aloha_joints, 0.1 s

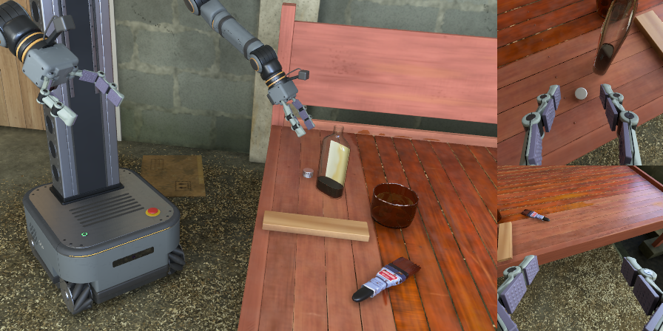R joints 3 21 102 44 -50 154, 611 -229 369, 77 35 -53, 42 -91 1, 106. L joints -15 29 86 6 -34 34, 467 442 151, 61 24 -75, 37 -93 0, 55. Torso joints 638. Camera 1392 -544 686, -68 58 -45, 62 78 6
[-0.264, 0.506, 1.498, 0.113, -0.594, 0.598, 0.52, 0.056, 0.371, 1.786, 0.773, -0.877, 2.683, 1.00, 0.638]

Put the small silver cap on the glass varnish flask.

[-0.249, 0.489, 1.462, 0.107, -0.570, 0.584, 0.52, 0.049, 0.362, 1.768, 0.777, -0.859, 2.661, 1.00, 0.614]
